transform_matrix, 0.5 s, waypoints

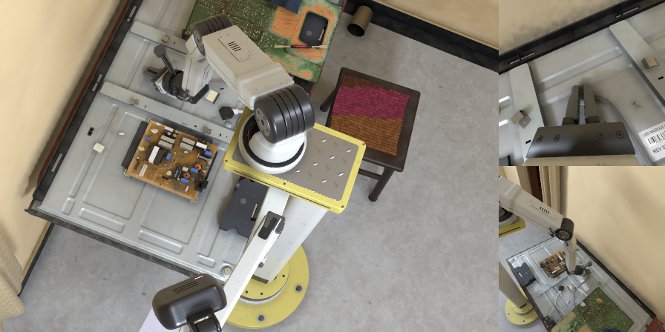R 479 -272 48, 76 -27 -59, -34 -94 0, 7. Camera 136 647 1963, 0 -37 -93, -93 -34 14
matrix: 0.555 -0.337 0.760 0.479 -0.196 -0.941 -0.274 -0.272 0.808 0.003 -0.589 0.048; gripper: 0.007

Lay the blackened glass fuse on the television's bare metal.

gripper: 0.018
